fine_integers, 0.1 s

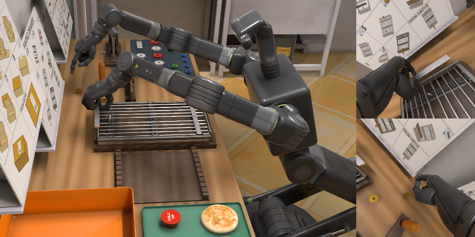R 755 -262 932, -1 -1 -100, 96 28 -1, 0, tips 32 78 94, 29 110 122, 5 40 64, -10 37 59, -22 37 55. L 714 13 903, 7 0 -100, -100 -1 -7, 4, tips 18 -33 106, 18 -59 108, 7 -44 63, -10 -42 56, -22 -42 51. Base. Camera 639 1454 1803, -12 -83 -54, -99 11 5
75507,-26207,93215,-18820,-25104,179,0,3230,7824,9445,2884,10963,12166,513,4000,6369,-957,3747,5872,-2195,3702,5500,71418,1289,90302,-21932,21753,-822,421,1792,-3270,10632,1812,-5948,10792,677,-4433,6338,-1023,-4158,5621,-2170,-4165,5108,0,0,0

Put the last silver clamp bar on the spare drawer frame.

75550,-26226,93187,-18823,-25104,177,0,3307,7783,9429,2875,10931,12191,515,4001,6360,-945,3685,5926,-2173,3709,5519,67688,532,89699,-21735,21559,-1196,0,1764,-3731,10344,1915,-5279,10461,678,-4443,6337,-1009,-4353,5544,-2139,-4175,5162,4,-4,0
